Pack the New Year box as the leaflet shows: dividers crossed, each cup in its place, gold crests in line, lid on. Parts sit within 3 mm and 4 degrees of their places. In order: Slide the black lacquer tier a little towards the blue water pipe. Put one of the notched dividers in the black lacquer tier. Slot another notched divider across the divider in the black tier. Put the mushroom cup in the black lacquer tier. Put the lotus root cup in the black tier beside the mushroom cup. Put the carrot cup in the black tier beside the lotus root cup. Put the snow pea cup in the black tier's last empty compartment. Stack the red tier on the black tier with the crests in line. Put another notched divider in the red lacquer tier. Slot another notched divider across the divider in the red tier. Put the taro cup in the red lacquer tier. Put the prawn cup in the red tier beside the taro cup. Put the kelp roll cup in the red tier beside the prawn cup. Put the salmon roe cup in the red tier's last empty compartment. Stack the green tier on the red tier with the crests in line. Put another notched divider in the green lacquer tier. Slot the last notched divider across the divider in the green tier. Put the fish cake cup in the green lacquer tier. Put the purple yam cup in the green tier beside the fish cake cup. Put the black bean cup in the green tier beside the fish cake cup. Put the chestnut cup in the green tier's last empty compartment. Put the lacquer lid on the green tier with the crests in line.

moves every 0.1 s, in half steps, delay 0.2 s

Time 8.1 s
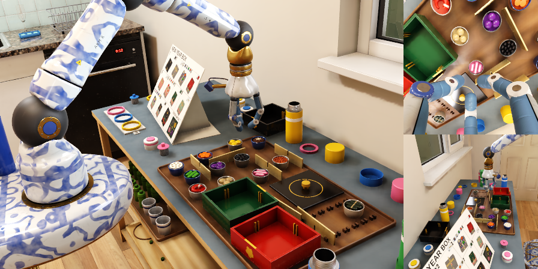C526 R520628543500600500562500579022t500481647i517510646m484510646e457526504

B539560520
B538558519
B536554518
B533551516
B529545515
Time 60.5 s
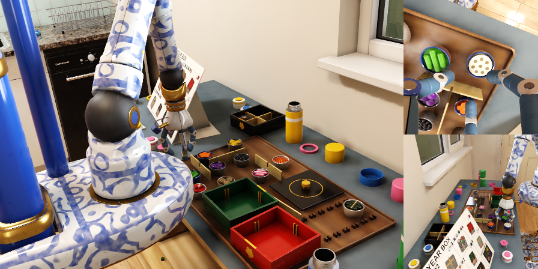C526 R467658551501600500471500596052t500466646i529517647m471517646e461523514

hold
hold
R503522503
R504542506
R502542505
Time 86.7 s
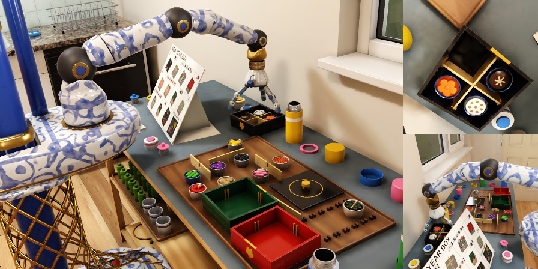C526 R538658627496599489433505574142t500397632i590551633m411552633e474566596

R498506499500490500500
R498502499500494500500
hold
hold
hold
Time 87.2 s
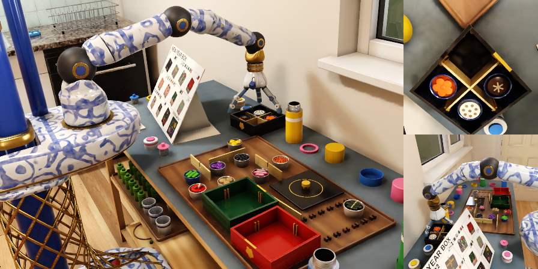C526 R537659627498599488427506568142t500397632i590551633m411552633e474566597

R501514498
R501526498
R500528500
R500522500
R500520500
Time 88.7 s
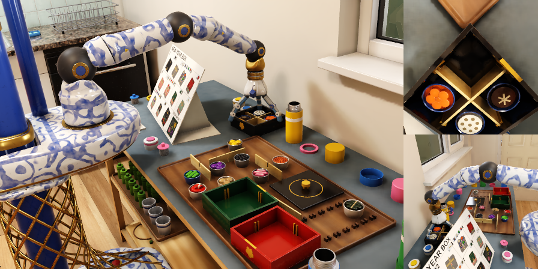C526 R537667626498599488427506568142t500397632i590551633m411552633e475570597

R497490501
R497478503
R499464504
R499460504
R499472502
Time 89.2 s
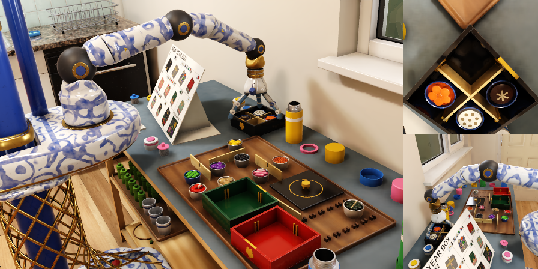C526 R537663627498599488427506568142t500397632i590551633m411552633e474567596

hold
hold
hold
R500466500t500503503i497499502m503498502
R500430500t500509507i492496506m508495506
R500402500t500512509i490494508m511494508
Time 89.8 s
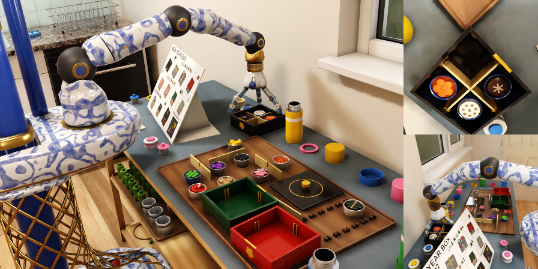C526 R537659627497599488427506568142t500397632i590551633m411552633e474564596

R500396500t500512509i491495507m510494508
R500406500t500511507i490494507m510494507
R498424499t500510505i489494506m509495506
R498458499t500510503i490494505m509495505
R500486500t500507501i491495502m508495502
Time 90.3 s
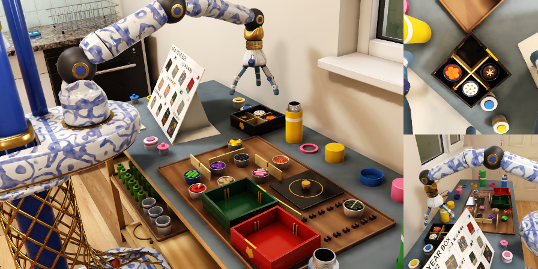C526 R537635627498599488427506568142t500414645i577544643m424544643e470552594

Rt500505500i491495501m509495501
Rt500503500i489494500m510494500
Rt500504500i489494500m510494500
Rt500509500i489494500m510494500
Rt500510500i489494500m510494500
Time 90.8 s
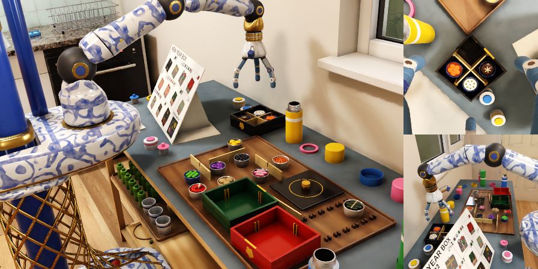C526 R537632627498599488427506568127t500424647i560535646m439535647e470551594

Rt500509500i489494500m510494500
Rt500508500i489494500m510494500
Rt500508500i489494500m510494500
Rt500509500i490494500m510494500 B500499500
Rt500509500i490494500m510494500 B500495500
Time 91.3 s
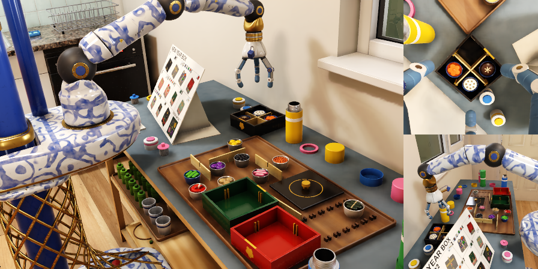C526 R537632627498599488427506568094t500439647i544526646m454526647e470551594

Rt500510500i490494500m510494500 B499489500
Rt500509500i496497500m505497500 B499483500
Rt500511500i496497500m505498500 B499476500
Rt500512500m504498500 B498469500
Rt500505500i499499500m501499500 B498464500
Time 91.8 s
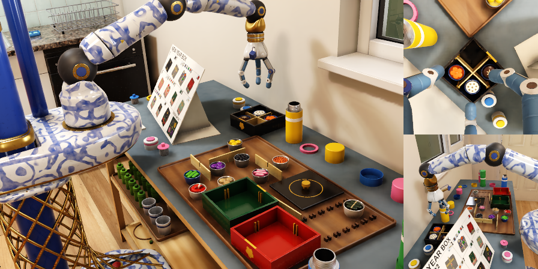C526 R540632621498599488427506568063t500455647i531518646m467519647e473551588

Rt500503499i494497499m507496499 B498459500
Rt500504500i499500500m501499500 B498454500
Rt500504499i497499499m503498499 B497449500
Rt500501500i502501500m498501500 B496446500
Rt500502500 B496443500
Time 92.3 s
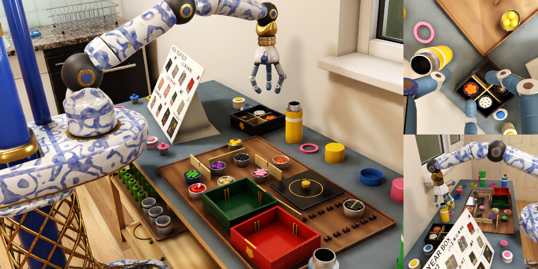C526 R548632603498599488427506568051t500464647i527516646m472516646e482551568

Ri502501501 B497439501
B497437501
B497436500
B496437500
B496438500
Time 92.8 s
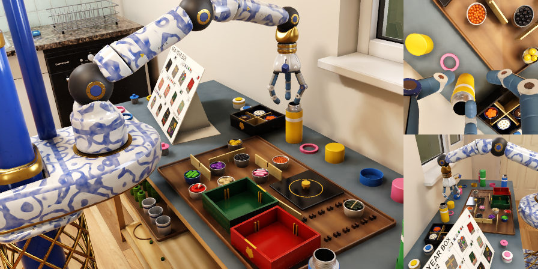C526 R563632572498599488427506568052t500466646i529517647m471517646e496551539

B496439500
B497440500
B497442500
B497445500
B497449500
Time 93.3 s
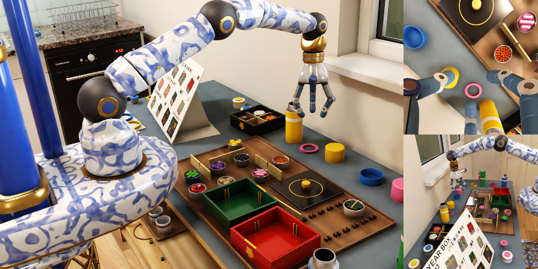C526 R576632543498599488427506568052t500466646i529517647m471517646e509551510

B497453500
B497458500
B498463500
B499469500
B499475500
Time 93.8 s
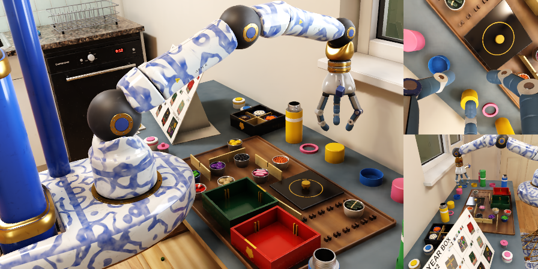C526 R585632523498599488427506568052t500466646i529517647m471517646e519551488

B499482500
B499488500
hold
hold
hold
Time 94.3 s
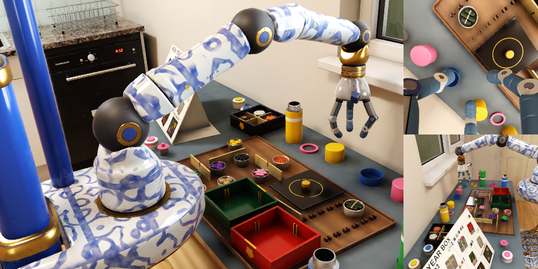C526 R589632513498599488427506568052t500466646i529517647m471517646e523551480

R473506505500512500500
R444514510503526499500
R414518516503538499500
R402522520504544499500
R395524522504546499500
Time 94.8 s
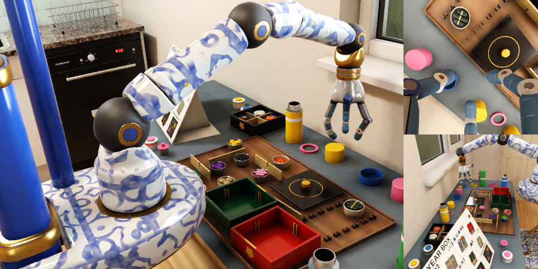C526 R582634515497599489435506576052t500466646i529517647m471517646e517543481

R395524520503546499500
R393524519503546499500
R393526521503546499500
R395524522503548499500
R395524522503548499500
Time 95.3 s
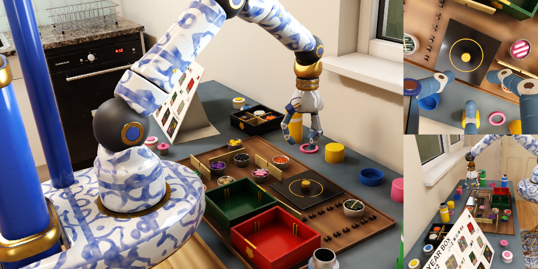C526 R554640521496600494472505596052t500466646i529517647m471517646e504529484

R395524522503546499500
R393526521503546499500
R393526521503546499500
R395524520503546499500
R393524521503548499500
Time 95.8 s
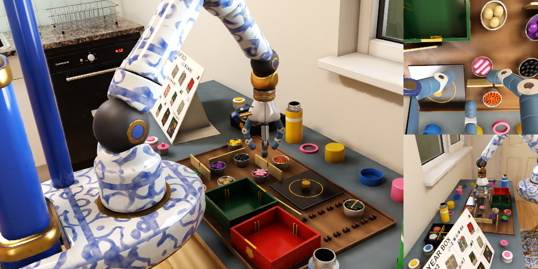C526 R526647527496600498515503599052t500466646i529517647m471517646e490523489

R395524522501548498500
R392526523501548498500
R395526522501546498500
R395524522501546498500
R397522521501544498500
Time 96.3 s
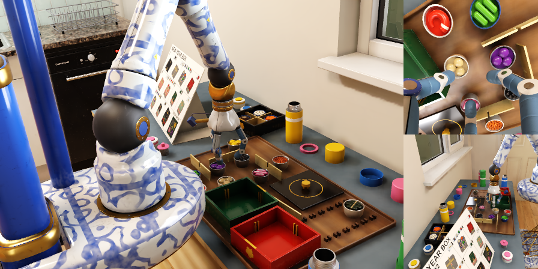C526 R496655533498600500558501581052t500466646i529517647m471517646e474522498

R413520518501538498500
R438514514500528500500
R466508505500516500500
hold
hold
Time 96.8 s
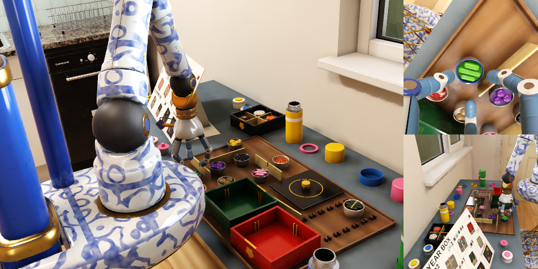C526 R476659537500600500580500561052t500466646i529517647m471517646e460524504

hold
hold
R506514500
R513526498
R511532498
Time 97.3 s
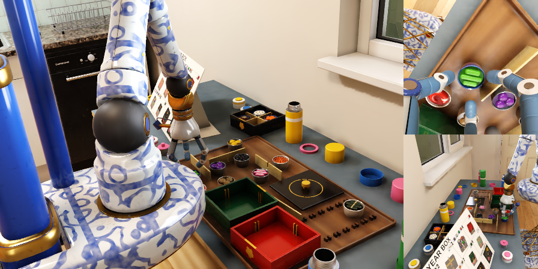C526 R477660537500600500580500560052t500466646i529517647m471517646e460524504

R503528499
R500522500
R500516500
hold
R500502500
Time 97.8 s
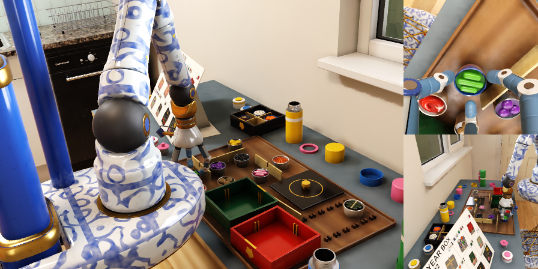C526 R478666536500600500580500560052t500466646i529517647m471517646e463529508

R500500500
Rt500505500i495497500m504498500
Rt500511500i490494500m509495500
Rt500512500i489494500m510494500
Rt500501499i497498498m502499499
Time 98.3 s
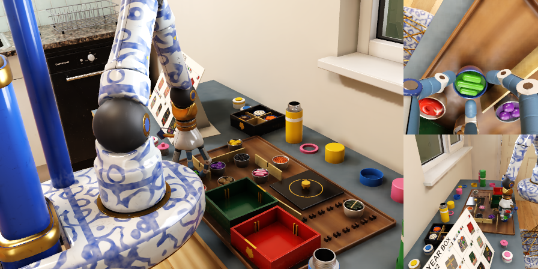C526 R478667536500600500580500560044t500470647i526515648m473516647e463529509

Rt500504497i493495496m506496497
hold
Rt500505498i494497498
Rt500505499i494497498m506497498
Rt500505499i493496498m507496498
R500498500t500505499i492496497m508496497
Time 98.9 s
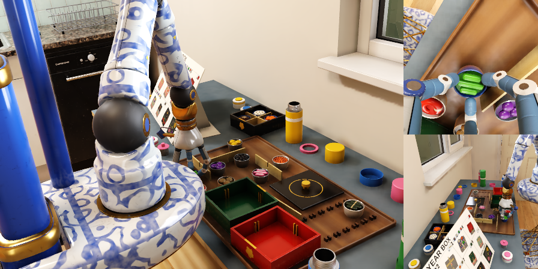C526 R478667537500600500580500560036t500475645i523513646m476513646e463529508

R500492500i490495497m509495497
R500484500t500506498i489494496m510495496
R499472497
R501462498m511495496e485474478
R500464500e486478480
R500480500e491488490
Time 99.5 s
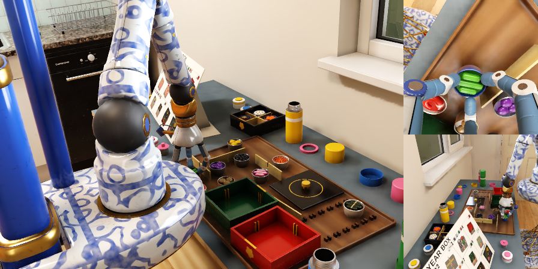C526 R478663536500600500580500561036t500475646i522512646m476513646e461525505

Re496498499
hold
hold
R521476501500508500500
R545454499500520500500
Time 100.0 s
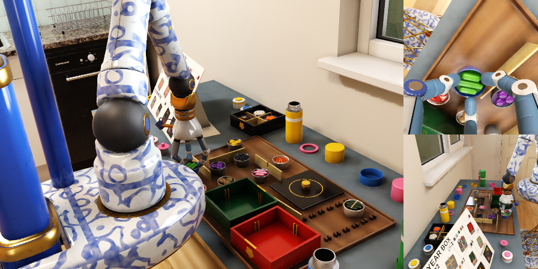C526 R478659536500600500580500561036t500474646i523512646m476513646e460524504

R571444498499530502500
R589446500500538500500
R602456500500544500500
R606468500500546500500
R611480499500548500500
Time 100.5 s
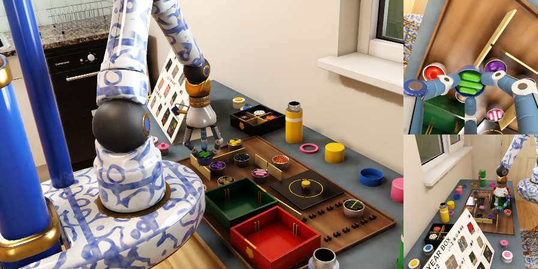C526 R494648537500600500592500540036t500474646i523512646m476513646e465519498

R613486500501548498500
R611490497499548497500
R611490499498548499500
R611492499500548500500
R613492500501548498500
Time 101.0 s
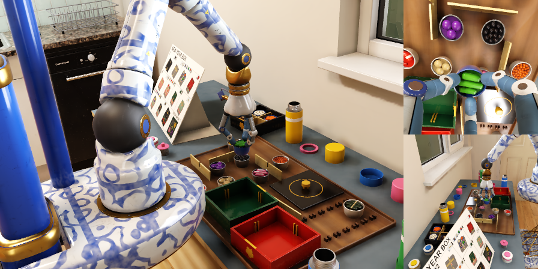C526 R526643536499600499600501493036t500474646i523512646m476513646e477526502

R611490499501548498500e546546519
R611490499501548498500
R611492499501548498500
R607492498501548498500
R587494499501538498500
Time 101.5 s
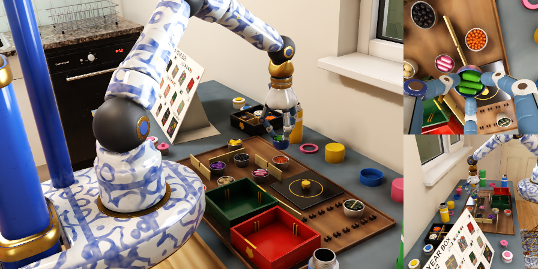C526 R552641536499600499589501455036t500474646i523512646m476513646e491539506

R566494500501528498500
R536496500501516498500
hold
hold
R500498500
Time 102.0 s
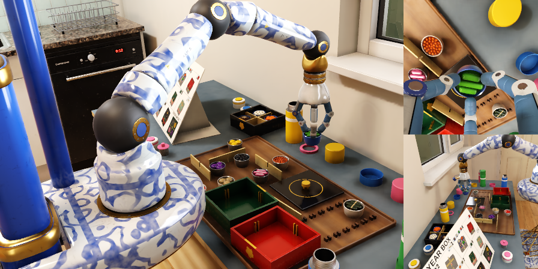C526 R570640536499600499574500433036t500474646i523512646m476513646e500548505

hold
hold
B500503500
B501509500
B502517500
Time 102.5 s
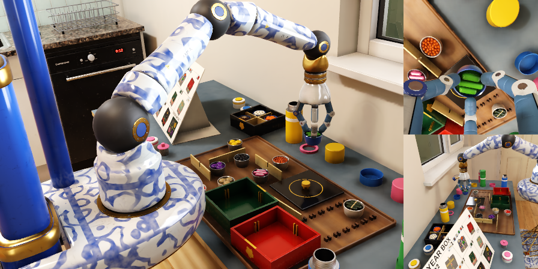C526 R570640537500600500574500433036t500475646i523512646m476513646e500548506

B502525500
B503531500
B503536500
B504542500
B504547500
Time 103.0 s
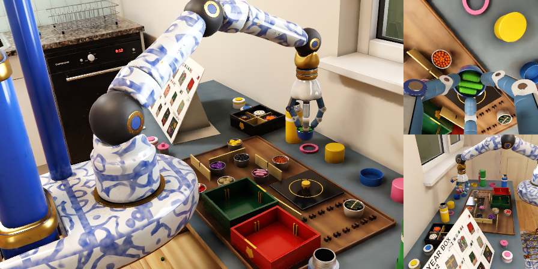C526 R564640551500600500574500433036t500474646i523512646m476513646e495548518

B505551501
B505554501
B505557500
B505558500
B505558500
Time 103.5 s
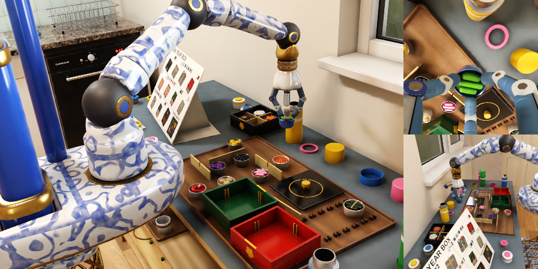C526 R553640577500600499574500433036t500474646i523512646m476513646e484548543

B505557500
B505556500
B505553501
B505550501
B504546500
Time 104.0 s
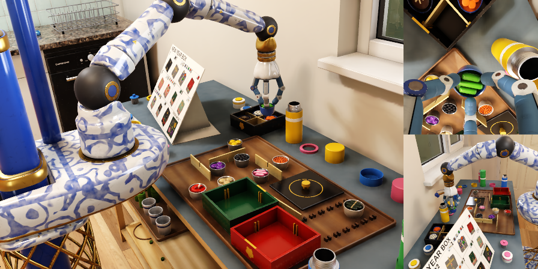C526 R542640601500600500574500433036t500474646i523512646m476513646e473548571

B504541500
B503535500
B503530500
B502523500
B502516500
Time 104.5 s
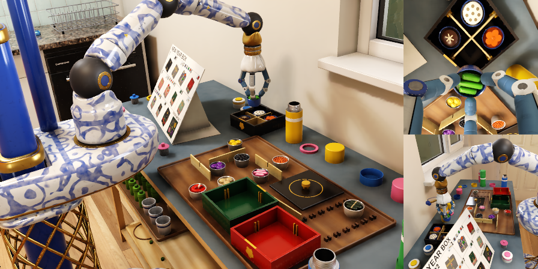C526 R534640621500600499574500433036t500474646i523512646m476513646e465548590

B501508500
hold
hold
hold
hold
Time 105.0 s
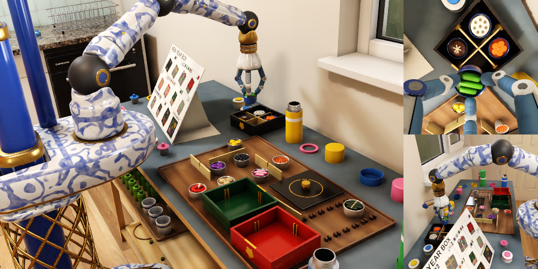C526 R532640624500600500574500433036t500474646i523512646m476513646e463548594

hold
hold
R505526491
R511552483
R512562479
R509552482
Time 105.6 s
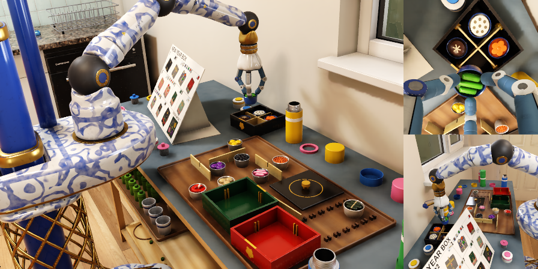C526 R534645623500600499574500433036t500474646i523512646m476513646e465550594

R507532487501500498500
hold
hold
hold
hold
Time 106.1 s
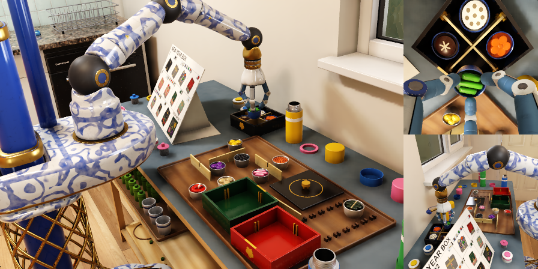C526 R535653620500600500574500433036t500474646i523512646m476513646e467553594

R503516497501500503500
R509536493501502503500
R508550494
R503548497
R498540499
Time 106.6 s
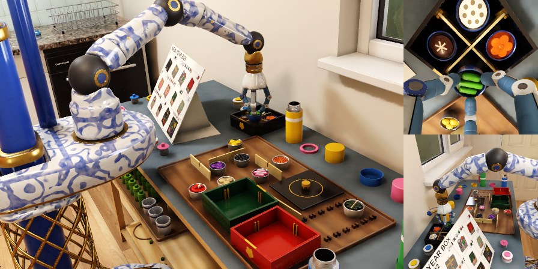C526 R536659619499600500574501432036t500474646i523512646m476513646e470558593

R498528499
R500514500
hold
hold
hold
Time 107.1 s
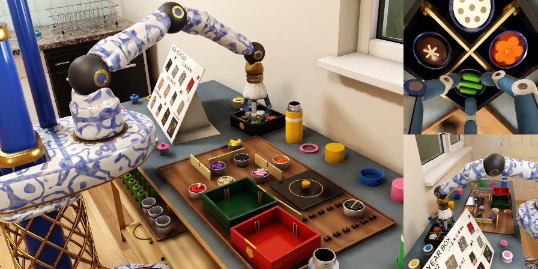C526 R536665619499600500574501432036t500474646i523512646m476513646e471562594

Rt500506498i490496496m509495497
Rt500502499i495498498m505497498
R498496499t500494500i504503500m497502500
R498490499t500492501i507505501m494504501
R500480500t500492501i508506501
R500472500i505503501
R500466500i502501500
R500462500
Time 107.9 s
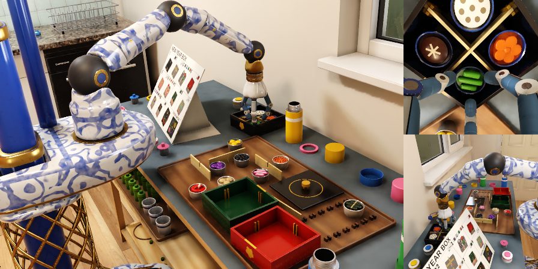C526 R536662619499600500574501432050t500467646i529516647m471516647e470559594

R500468500
R500484500
hold
hold
hold
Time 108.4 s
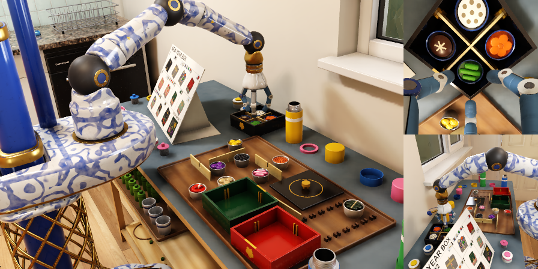C526 R536656619499600500574501432052t500466647i530517647m471517647e469556593

R485498471500506500500t500495500i505503500m495503500
R470498442500512500500t500489500i510506500m490506500
R458496417500518500500t500485500i513508500m486508500
R455496405501522498500t500483500i515509500m485509500e474440482
R456496399501522498500t500482500i516509500m484509500
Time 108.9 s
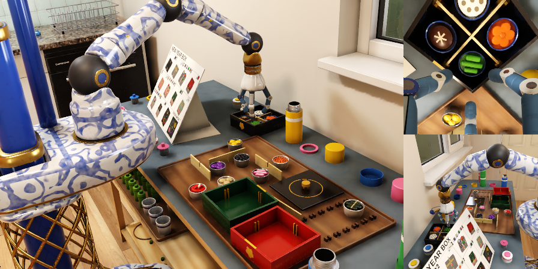C526 R531656609500600501568501427072t500455647i538522647m462522647e466547591

R457496400498522499500t500482500i516509500m484509500
R461498397498524499500t500483500i516509500m484509500
R465498396498524499500t500483499i516509499m484509499
R468496395500524500500t500483498i516509498m484509498
R471496392500522500500t500483495i515509495m485509495
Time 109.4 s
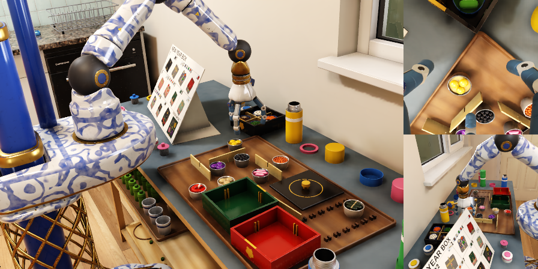C526 R520655583502600501551500414129t500427647i563536647m437536647e462534583

R475498393498522499500t500484492i515509491m485509491
R479498393498524499500t500484490i515509489m485509489
R484496392498524499500t500488492i512507491m488507491
R486494391498524499500t500491494
R491494390498524499500t500497497m497502497
